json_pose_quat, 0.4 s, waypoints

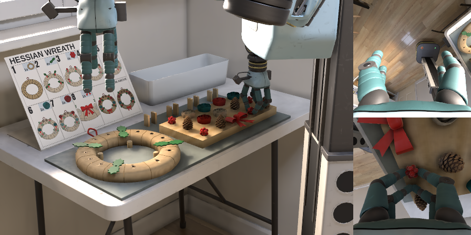R -3 -501 51, 0 0 -100, 46 -89 0, 18, tips 19 -17 129, 19 17 130, -19 5 126, -19 -5 126. L 427 306 443, 0 0 -100, 0 -100 0, 112, tips 19 66 131, 19 -66 131, -19 -66 131, -19 66 131. Base. Camera 341 1297 754, -4 -93 -37, -100 5 -1
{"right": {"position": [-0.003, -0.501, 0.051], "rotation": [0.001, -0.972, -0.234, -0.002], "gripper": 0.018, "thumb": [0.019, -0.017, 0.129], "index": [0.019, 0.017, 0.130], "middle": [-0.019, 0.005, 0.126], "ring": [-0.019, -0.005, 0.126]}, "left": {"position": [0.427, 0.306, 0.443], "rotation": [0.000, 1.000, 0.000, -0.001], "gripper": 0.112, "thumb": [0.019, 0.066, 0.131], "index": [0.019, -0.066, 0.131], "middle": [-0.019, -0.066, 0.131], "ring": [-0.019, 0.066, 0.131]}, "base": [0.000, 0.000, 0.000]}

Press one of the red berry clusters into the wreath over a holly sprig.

{"right": {"position": [-0.004, -0.501, 0.060], "gripper": 0.003, "thumb": [0.019, 0.011, 0.113], "index": [0.019, -0.027, 0.098], "middle": [-0.019, -0.026, 0.100], "ring": [-0.019, 0.026, 0.100]}}
